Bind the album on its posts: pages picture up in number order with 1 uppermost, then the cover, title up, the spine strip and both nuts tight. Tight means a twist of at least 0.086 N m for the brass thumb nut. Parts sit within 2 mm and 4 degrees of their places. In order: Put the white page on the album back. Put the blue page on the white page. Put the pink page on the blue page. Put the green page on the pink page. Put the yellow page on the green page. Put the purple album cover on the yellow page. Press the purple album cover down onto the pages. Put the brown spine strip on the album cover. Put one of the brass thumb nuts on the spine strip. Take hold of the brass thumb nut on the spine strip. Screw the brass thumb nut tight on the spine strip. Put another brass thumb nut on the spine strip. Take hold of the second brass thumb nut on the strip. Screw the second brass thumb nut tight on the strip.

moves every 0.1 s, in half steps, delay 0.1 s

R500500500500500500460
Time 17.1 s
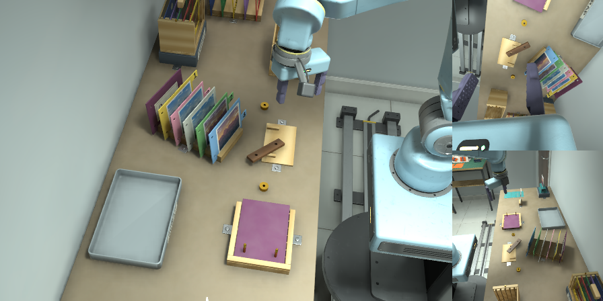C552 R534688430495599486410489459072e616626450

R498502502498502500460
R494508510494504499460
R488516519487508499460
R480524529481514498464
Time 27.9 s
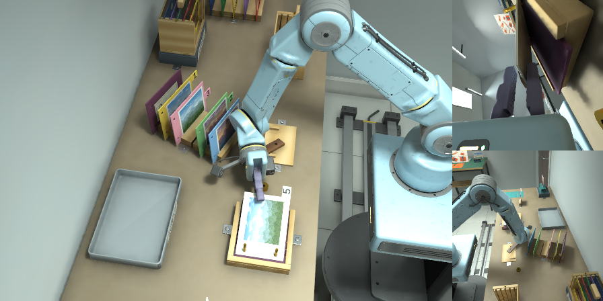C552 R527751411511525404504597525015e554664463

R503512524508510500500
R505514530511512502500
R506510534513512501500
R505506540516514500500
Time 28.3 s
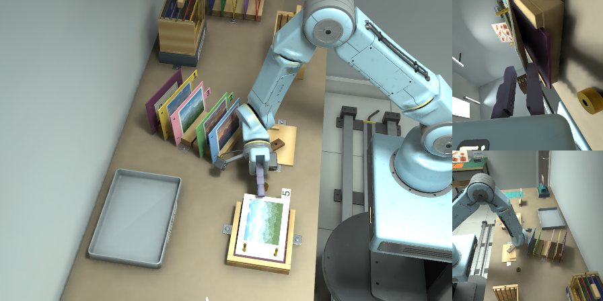C552 R528753416504531405505595531015e556662464

R505494542518516500500
R507478539518520500500
R506458534519518502500
R502438526518512506500
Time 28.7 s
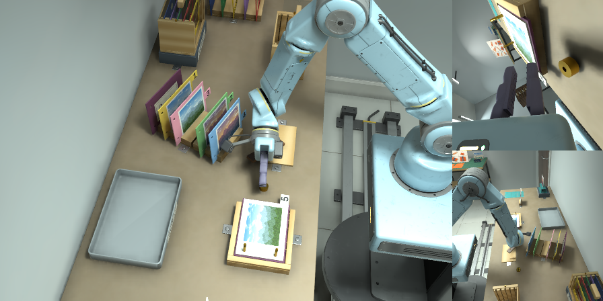C552 R529752425492543410509590542015e562655464

R499428521515506513500
R496426519513498522500
R492434520511492528500
R491442523509488533500
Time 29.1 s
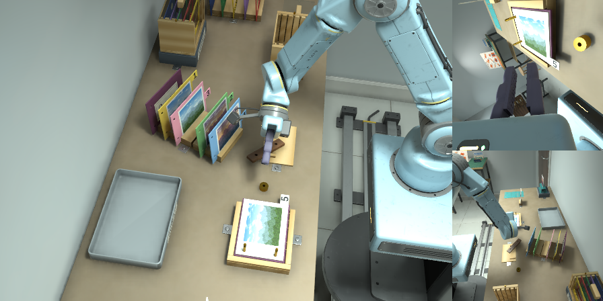C552 R529737430483552416503585552015e578642460

R489452523510486535500
R487458525510486535500
R488464529510488535500
R487472534509488533500
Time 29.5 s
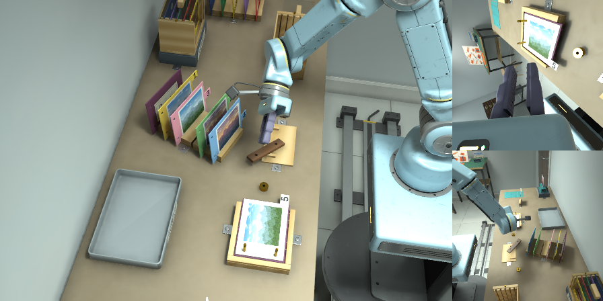C552 R527726436477553418475578558015e587636461

R484480538510486535500
R481486543510486535500
R482492547510488535500
R481498551509488533500
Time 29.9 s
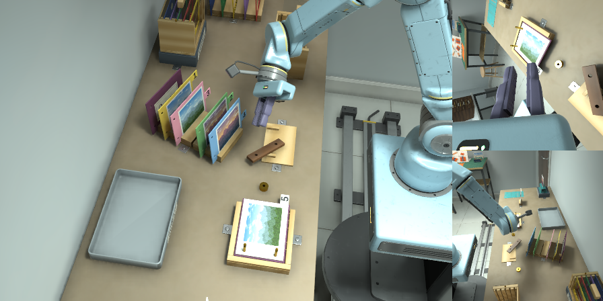C552 R523721444471552420451564559015e590635464

R478506556509488533500
R475514561510488535500
R475518563510488535500
R476526567510486535500
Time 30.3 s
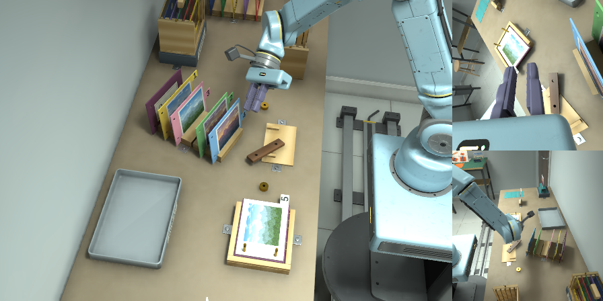C552 R518722456465550421431544558015e587638471

R477532569509486533500
R476538565509490531500
R481534551508492525500
R487524534504494516500
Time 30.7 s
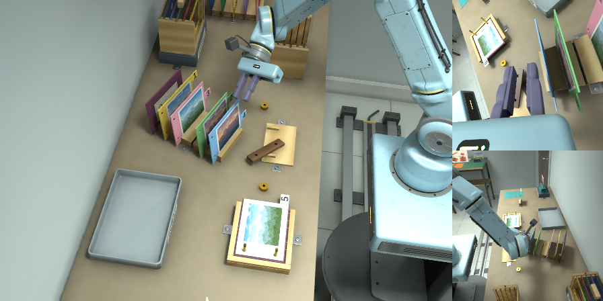C552 R513728471460546421418520553015e580646483

R492514520502496510500
hold
R500502500
hold
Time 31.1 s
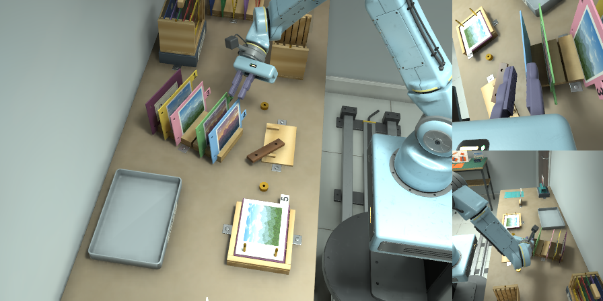C552 R511732476459544420414512550015e578650487

hold
R502510500
R502522498
R503538497
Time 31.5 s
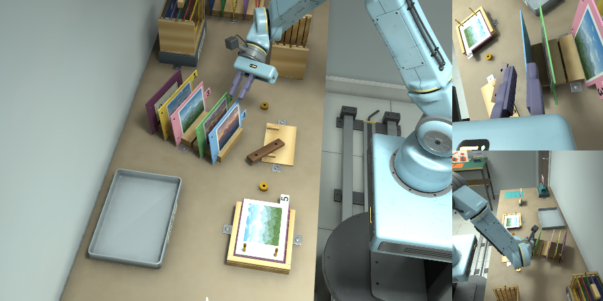C552 R511733476459544420414512550015e578650488

R505548497
R507548496
R509542494503500503500
R509530494506500507500
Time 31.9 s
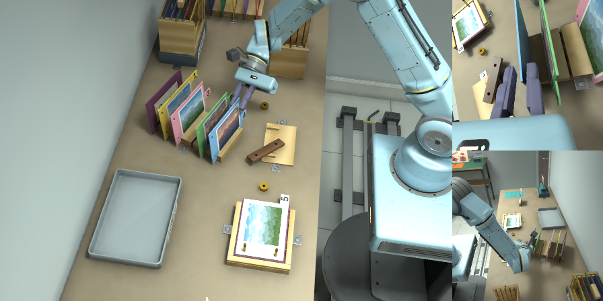C552 R512742475459544420415512550015e574654490

R509518494506500507500
R507510496504500507500
R505506497503500505500
hold
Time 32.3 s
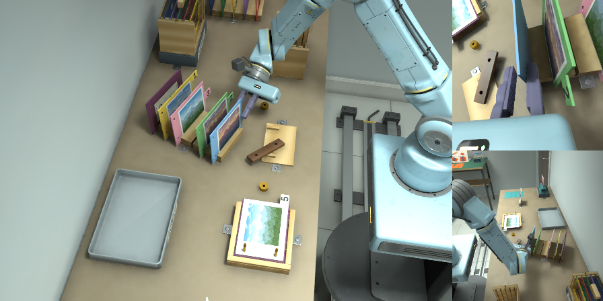C552 R514747474457545422414505551015e573656491

hold
R500500502500500500485
hold
R500500500
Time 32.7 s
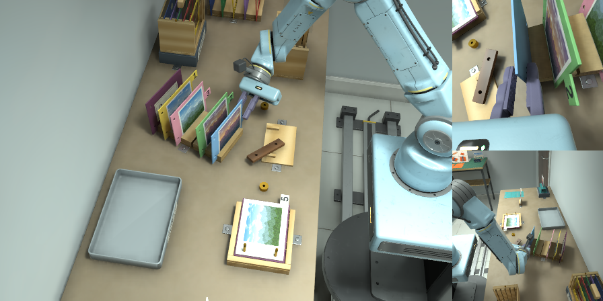C552 R514747474456545422414504551014e573656491

hold
hold
hold
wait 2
R500492500
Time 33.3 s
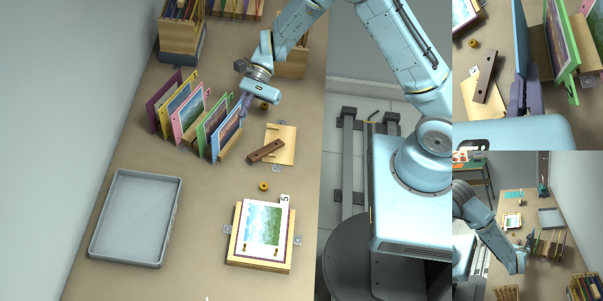C552 R514747474456545422414504551001e573656491

R498482500
R499468496499500496500
R499456488498498490500
R504452474494498483500
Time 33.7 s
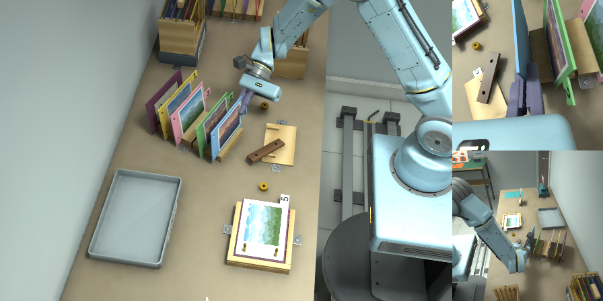C552 R514744474457545422414505551001e575653490

R506456464492498475500
R510462455491496469500
R513472448493494467500
R512478446490494465500
